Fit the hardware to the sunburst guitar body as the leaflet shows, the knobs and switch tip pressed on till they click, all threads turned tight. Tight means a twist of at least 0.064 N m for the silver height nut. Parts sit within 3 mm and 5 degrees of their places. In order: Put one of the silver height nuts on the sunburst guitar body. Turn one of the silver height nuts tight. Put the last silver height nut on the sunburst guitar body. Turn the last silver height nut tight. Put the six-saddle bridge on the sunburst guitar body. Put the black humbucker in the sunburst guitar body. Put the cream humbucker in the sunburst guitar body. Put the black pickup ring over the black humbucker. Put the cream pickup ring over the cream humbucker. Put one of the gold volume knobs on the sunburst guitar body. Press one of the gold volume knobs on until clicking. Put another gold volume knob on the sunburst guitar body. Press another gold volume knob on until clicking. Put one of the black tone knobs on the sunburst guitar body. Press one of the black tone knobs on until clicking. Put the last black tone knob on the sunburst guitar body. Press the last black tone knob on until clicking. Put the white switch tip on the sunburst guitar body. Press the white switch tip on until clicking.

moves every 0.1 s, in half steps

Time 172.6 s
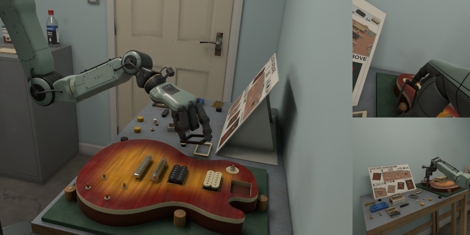C523 R515597448534593486556468424057t520505649i520609650m508554577r486552569e397586501

R485496442519562504500
R484496440520560509500
R484496437521560515500
R485498435522558518500
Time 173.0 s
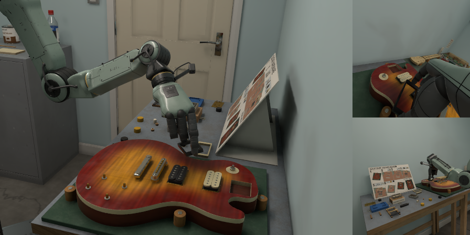C523 R511597435522597489517485403057t520505649i520609650m508554577r486552569e411580496

R484498432519556521500
R483500431520554524500
R484504437517546522500
R487512449512534518500
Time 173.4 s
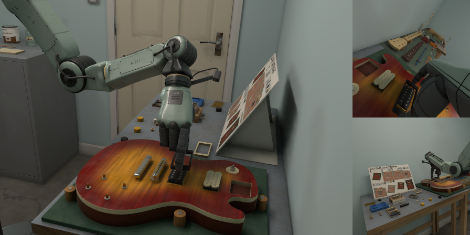C523 R506598421504600498481499402057t520505649i520609650m508554577r486552569e428568486

R491516464506520512500
R494514484503508507500
R496510495500504503500
R500504500
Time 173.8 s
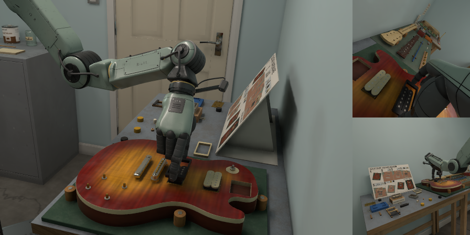C523 R505601417499600500474500403057t520505649i520609650m508554577r486552569e432563482

hold
hold
hold
R499502502
R499506502501500498500
